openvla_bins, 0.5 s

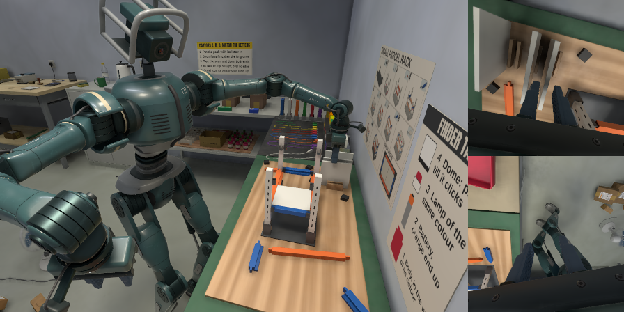R -218 224 475, -6 69 73, -99 3 -10, 41. L 413 10 1080, 2 90 44, -29 43 -85, 21. Base. Camera 645, -3 -89 -45

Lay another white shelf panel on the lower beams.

128 128 128 128 128 128 95 128 144 137 128 128 128 50 128 128 128
